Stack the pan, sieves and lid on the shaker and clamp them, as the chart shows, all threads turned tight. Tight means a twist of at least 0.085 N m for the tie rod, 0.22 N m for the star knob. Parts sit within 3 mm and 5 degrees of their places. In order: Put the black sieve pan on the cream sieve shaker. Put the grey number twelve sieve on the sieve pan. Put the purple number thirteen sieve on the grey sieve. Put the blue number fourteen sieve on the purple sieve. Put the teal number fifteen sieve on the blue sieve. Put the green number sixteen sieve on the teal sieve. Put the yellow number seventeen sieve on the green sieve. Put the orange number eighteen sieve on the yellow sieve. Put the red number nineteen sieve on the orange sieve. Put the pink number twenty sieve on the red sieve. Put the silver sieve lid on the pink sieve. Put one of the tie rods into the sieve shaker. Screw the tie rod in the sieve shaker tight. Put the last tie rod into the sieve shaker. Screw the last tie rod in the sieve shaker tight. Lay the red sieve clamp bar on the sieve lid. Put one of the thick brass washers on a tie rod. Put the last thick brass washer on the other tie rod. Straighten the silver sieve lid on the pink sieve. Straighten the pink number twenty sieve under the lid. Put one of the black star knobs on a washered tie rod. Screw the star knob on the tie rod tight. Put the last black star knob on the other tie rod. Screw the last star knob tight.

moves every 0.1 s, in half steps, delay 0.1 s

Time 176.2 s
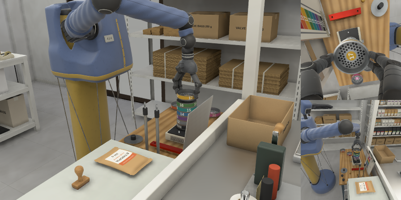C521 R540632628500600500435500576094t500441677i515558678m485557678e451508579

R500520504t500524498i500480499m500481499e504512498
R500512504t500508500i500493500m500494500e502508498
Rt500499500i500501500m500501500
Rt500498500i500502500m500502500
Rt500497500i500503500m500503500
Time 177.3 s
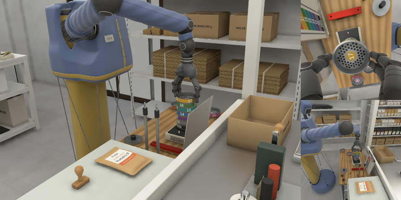C521 R539636628500600500435500576107t500435677i515564678m485563678e452510578

hold
hold
R500480504t500495500i500505500m500505500
R500462508
R500448524
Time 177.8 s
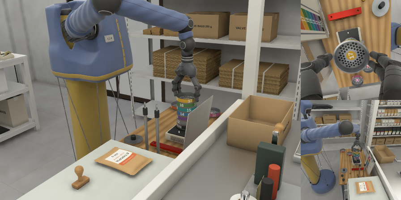C521 R539633628500600500435500576111t500433677i515566678m485566678e451510578

R498446544
R498462574
R500484600e544488530
R500506612e558498536
R498522614500498500500e564510536
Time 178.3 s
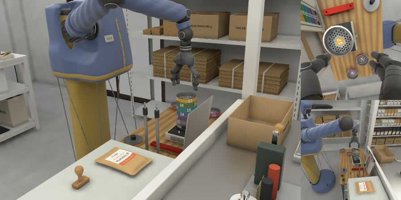C521 R539625646500600500435500576116t500430677i515568678m485568678e456504583

R498540608
R496554602
R496562598
R498564600e572548542
R498564600e572546548
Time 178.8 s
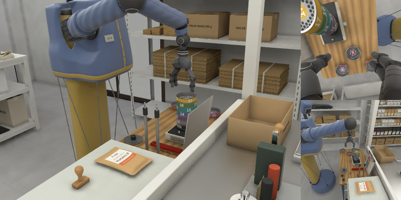C521 R538638674500600500434500576116t500430677i515568678m485568678e475510594

R498562600e572548554
R498562600
R496562598500498498500
R496564598
R498564598
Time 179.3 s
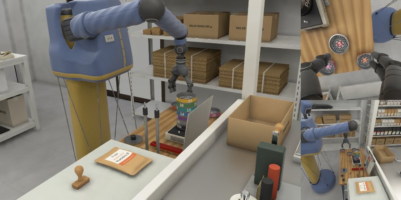C521 R538656701500600499434500575116t500430677i515568678m485568678e496523611

R498562596e558554570
R498560592
R498552574
R498542552
R498528532
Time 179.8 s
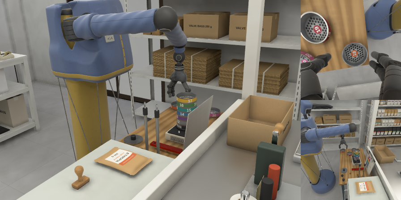C521 R538673724500600499434501575116t500430677i515568678m485568678e512538630

R498520518
R498524510
R500530504
R500520502
hold
